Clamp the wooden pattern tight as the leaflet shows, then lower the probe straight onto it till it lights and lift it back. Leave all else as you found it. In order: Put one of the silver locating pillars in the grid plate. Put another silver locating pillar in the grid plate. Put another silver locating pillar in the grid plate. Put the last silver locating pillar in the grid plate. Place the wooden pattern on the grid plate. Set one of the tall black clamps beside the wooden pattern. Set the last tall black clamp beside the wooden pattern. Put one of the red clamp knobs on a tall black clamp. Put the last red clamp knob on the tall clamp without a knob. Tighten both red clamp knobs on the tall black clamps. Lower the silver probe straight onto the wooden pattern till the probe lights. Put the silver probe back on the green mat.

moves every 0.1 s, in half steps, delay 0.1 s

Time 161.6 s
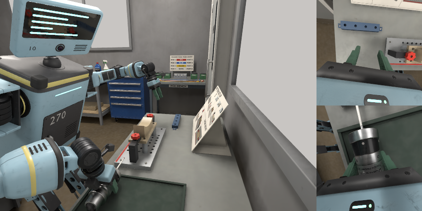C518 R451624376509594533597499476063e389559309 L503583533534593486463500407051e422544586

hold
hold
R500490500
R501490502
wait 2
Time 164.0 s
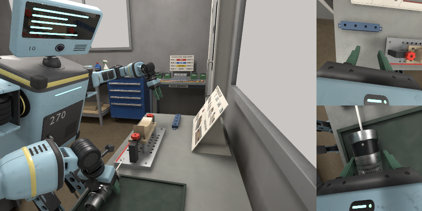C518 R451625377509594533597499476088e389560309 L503583534534593486463500407051e422544586

R498494497
R497476492
R495454486
R494434482500504500500
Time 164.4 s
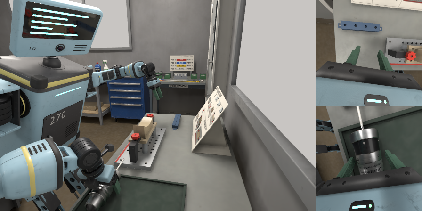C518 R450622376508594533597500476088e388558308 L503583533534593486463500407051e422544586

R492420479500516500500
R486412478500538500500
R481414481500554500500
R475418486500560500500
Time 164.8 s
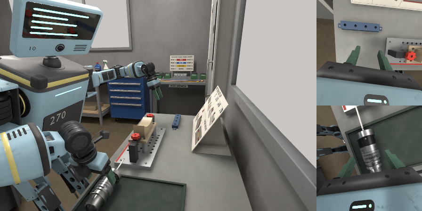C518 R448604371515594531590500457088e380551305 L503583533534593486463500407051e422544586

R471430491501554502500
R476448495501538502500
R485466496500522500500
R493482498500510500500e496488501
